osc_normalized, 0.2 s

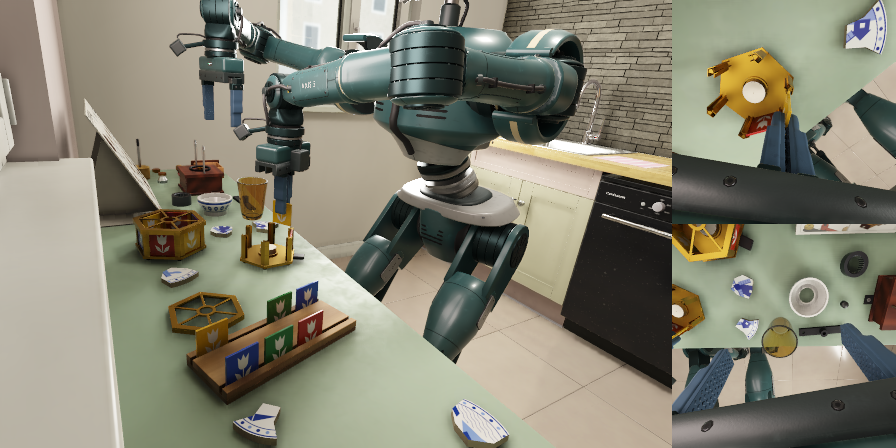R 354 -315 233, 0 0 -100, 0 -100 0, 110. L 347 -91 94, 0 0 -100, -94 -34 0, 2. Base. Camera 784 520 339, -65 -68 -34, -74 67 8

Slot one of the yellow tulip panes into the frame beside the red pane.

[0.000, 0.000, 0.000, 0.000, 0.000, 0.000, -1.00, 0.001, 0.000, -0.076, 0.000, 0.000, 0.000, 1.00, 0.000, 0.000, 0.000]
